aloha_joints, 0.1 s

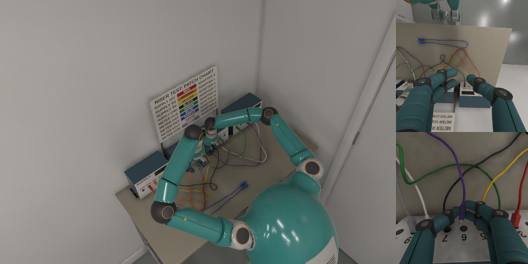R joints 128 42 -104 73 115 -74 -38, 592 -72 922, 3 0 -100, 0 100 0, 5, tips 0 -11 145, 12 12 146, -12 11 147. L joints 156 76 -83 102 132 -110 -23, 372 186 1222, 6 1 -100, 0 100 1, 16, tips 0 17 145, 12 -16 146, -12 -17 147. Torso joints 411. Base. Camera -299 598 2305, 57 -37 -74, -62 -78 -8
[2.726, 1.322, -1.452, 1.785, 2.299, -1.921, -0.407, 0.13, 0.000, 0.017, 0.145, 0.012, -0.016, 0.146, -0.012, -0.017, 0.147, 2.241, 0.735, -1.815, 1.279, 2.000, -1.289, -0.663, 0.04, 0.000, -0.011, 0.145, 0.012, 0.012, 0.146, -0.012, 0.011, 0.147, 0.411, 0.000, 0.000, 0.000]

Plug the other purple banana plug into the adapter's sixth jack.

[2.726, 1.322, -1.452, 1.785, 2.299, -1.921, -0.407, 0.13, 0.000, 0.017, 0.146, 0.012, -0.016, 0.146, -0.012, -0.016, 0.146, 2.241, 0.732, -1.813, 1.278, 1.991, -1.289, -0.685, 0.00, 0.000, 0.008, 0.135, 0.012, -0.002, 0.140, -0.012, -0.006, 0.139, 0.411, 0.000, 0.000, 0.000]
